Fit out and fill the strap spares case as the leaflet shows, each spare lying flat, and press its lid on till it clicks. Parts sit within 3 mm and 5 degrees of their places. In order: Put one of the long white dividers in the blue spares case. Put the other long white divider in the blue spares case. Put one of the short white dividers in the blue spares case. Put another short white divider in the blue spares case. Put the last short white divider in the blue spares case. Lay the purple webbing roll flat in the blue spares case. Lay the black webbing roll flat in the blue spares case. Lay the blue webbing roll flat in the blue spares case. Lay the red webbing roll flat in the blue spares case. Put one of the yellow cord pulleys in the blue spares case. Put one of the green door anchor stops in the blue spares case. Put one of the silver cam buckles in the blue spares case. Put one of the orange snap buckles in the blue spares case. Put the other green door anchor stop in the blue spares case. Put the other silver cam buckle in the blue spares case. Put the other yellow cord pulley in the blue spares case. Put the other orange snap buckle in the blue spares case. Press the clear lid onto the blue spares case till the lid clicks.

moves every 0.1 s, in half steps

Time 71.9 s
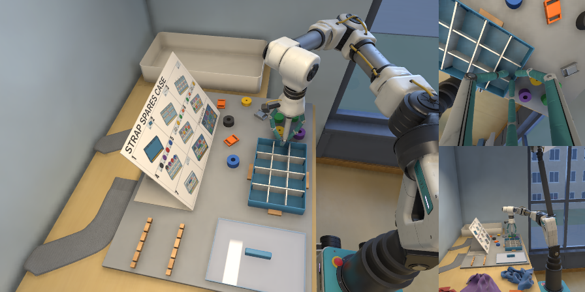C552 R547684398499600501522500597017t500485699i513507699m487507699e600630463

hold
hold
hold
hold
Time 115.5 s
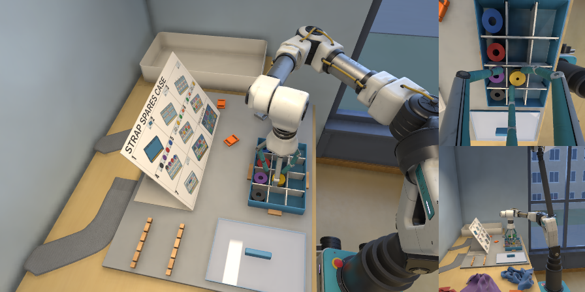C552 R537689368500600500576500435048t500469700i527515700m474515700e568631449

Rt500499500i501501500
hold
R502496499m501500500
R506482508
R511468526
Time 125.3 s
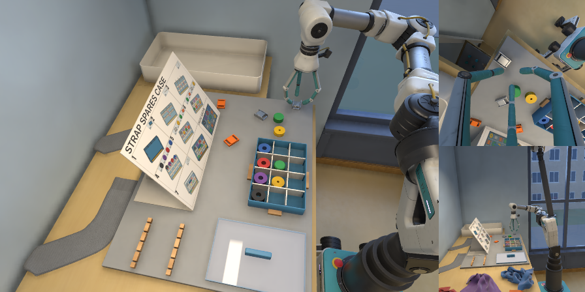C552 R568684448500600499484499401042t500472700i524514699m476514700e653631459

R536520580502538499500
R524530552
R513526525e521506492
hold
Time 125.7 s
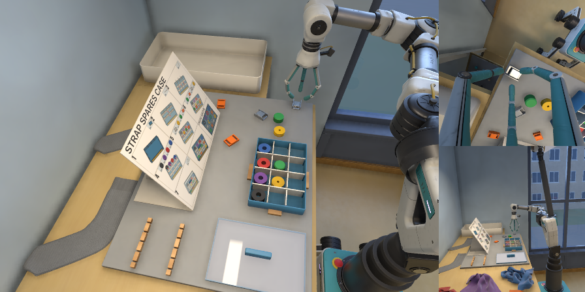C552 R572689457500600500472500404042t500472700i524514699m476514700e659631457

R503504500
hold
hold
hold
R500510497
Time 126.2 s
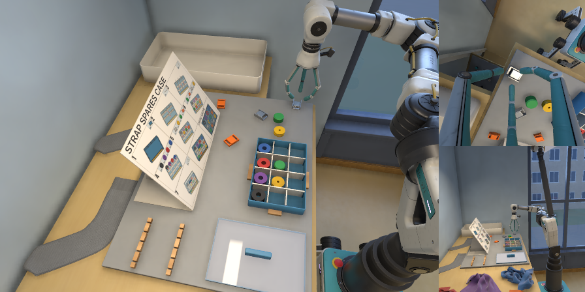C552 R572689457500600500472500404042t500472700i524514699m476514700e659632456

R498524497500498500500
R498532497
R498532497
R499528498501498502500
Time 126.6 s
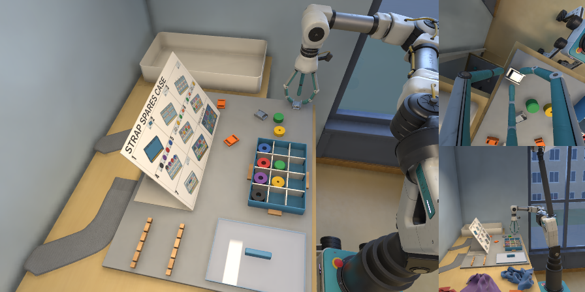C552 R571694457500600500473500404042t500472700i524514699m476514700e660631456

R500524497t500503500i498499500m503499500
R502520499t500509500i493496500m507496500
R502512499t500502500i499499500m502499500
R502506499500500500500t500504498i494497498m506496498
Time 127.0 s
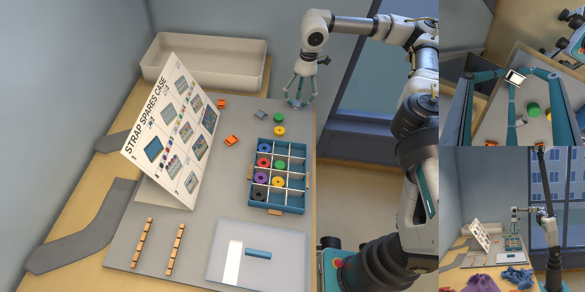C552 R571697457500600500474500404035t500477700i522512700m478512700e660631456

Rt500504498i492496497m508496497
Rt500507498i490495497m510495497
Ri491496498
Rt500502500m509497498
hold
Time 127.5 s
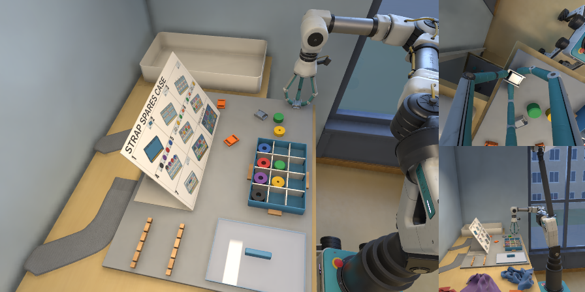C552 R571698457500600500473500404027t500484697i520508698m480508699e660631456

hold
R500494497
R500474497
R502450496
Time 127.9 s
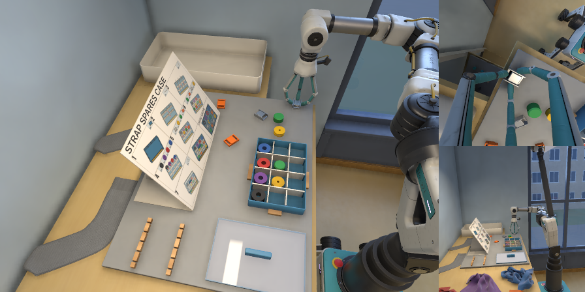C552 R571697457500600500473500404027t500484698i520508699m480508699e660631456

R500424490
R496414481500496500500e481502508
R489426464500478500500e476506512
R484446445500454500500e468504513
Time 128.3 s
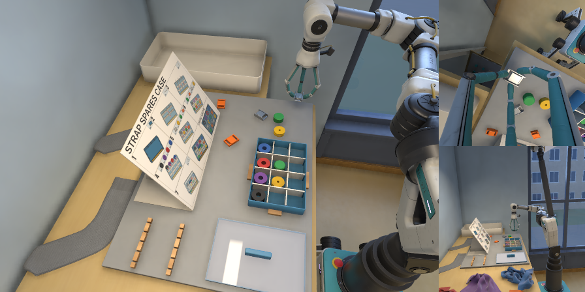C552 R570686455500600500476500403027t500484698i520508699m480508699e658631457

R478468423500430500500e462502515
R473480402500414500500e451502517
R466488389500406500500
R466490382499402498500
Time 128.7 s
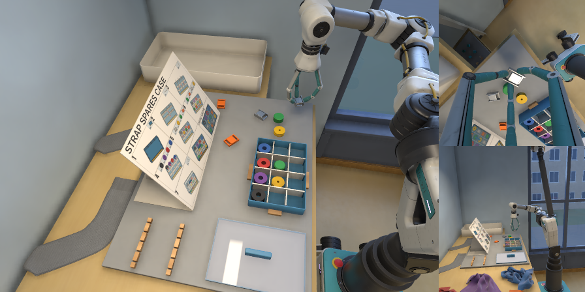C552 R566682442500600501518501402027t500484698i520508699m480508699e650632460

R465490380499402498500
R465492380500402500500
R464492379500402500500
R465494378500402500500
